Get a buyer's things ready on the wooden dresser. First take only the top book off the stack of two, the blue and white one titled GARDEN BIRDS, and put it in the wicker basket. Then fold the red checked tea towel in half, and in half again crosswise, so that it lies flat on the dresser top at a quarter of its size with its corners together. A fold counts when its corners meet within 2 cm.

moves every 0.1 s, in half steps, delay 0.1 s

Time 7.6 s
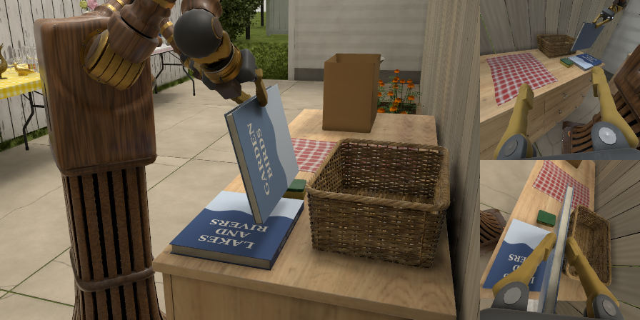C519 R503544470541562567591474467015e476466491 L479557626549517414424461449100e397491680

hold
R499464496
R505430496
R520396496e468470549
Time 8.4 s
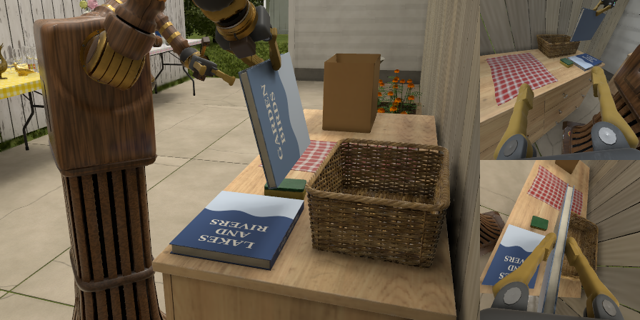C519 R514526470541563566591474467015e469460497 L478557626549517414424461449100e397491680

R638488518501504497500e559542518
R640492518501506497500e563548512
R638494517e564554505
R638496517e566558498
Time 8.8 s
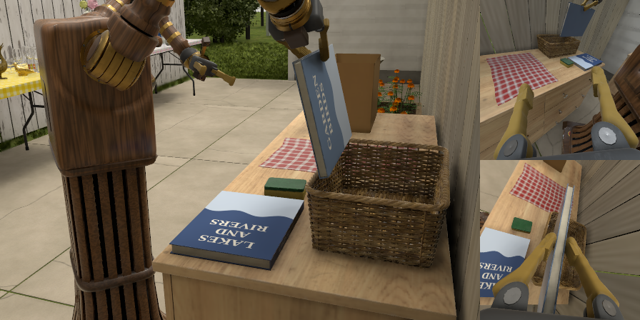C519 R537524473543562566590475465015e476466498 L478557626549517414424461449100e397491680

R638502517499504498500e567566491
R632524512e571576485
R618550509500506496500
R589586503
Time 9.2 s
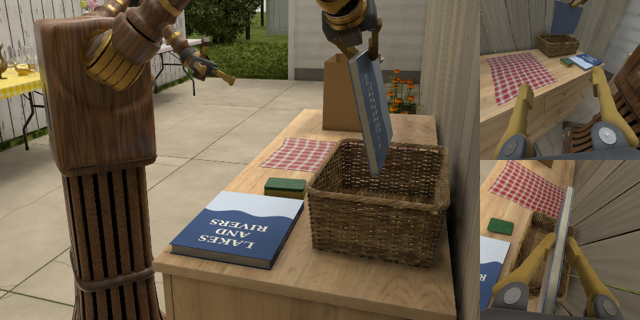C519 R559527476543562565590475465015e486475495 L478557626549517414424461448100e397491680

R561612495500504496500
R537630490499502496500e560596483
R521636487496502495500e556596489
R513628489494502490500
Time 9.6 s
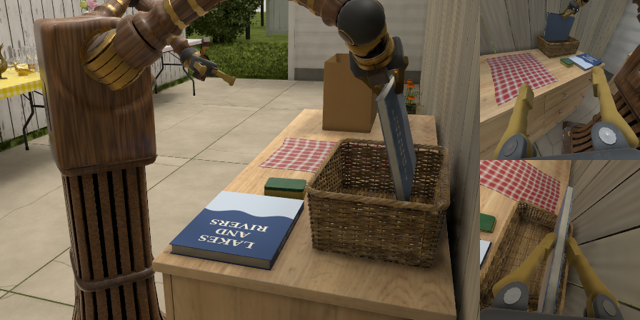C519 R569547476545561565589473464015e493486491 L478557626549517414424461448100e397491680

R503614492493502481500
R492590497489502472500
R478572500484500465505
R468556506486500469500e513520521
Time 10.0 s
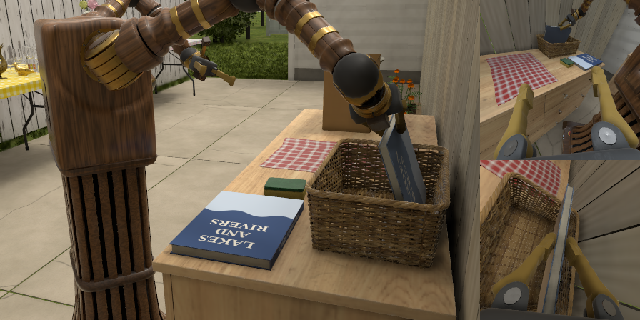C519 R570564475554558561584459464015e496492490 L479557626549518414424461449100e397491680

R463548510487500479518
R461546511490504497500
R463550510490506517512
R467552509487510531500
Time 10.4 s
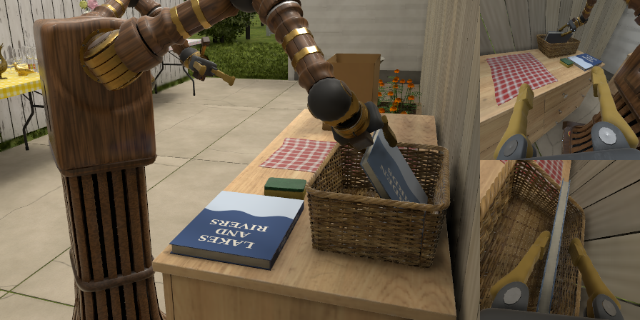C519 R564572477559558557581452466038e497492493 L478557626549517414424461449100e397491680

R470550510480514536505
R471548509474516538500e517528586
R473546508472516537505
R477544507470514538500
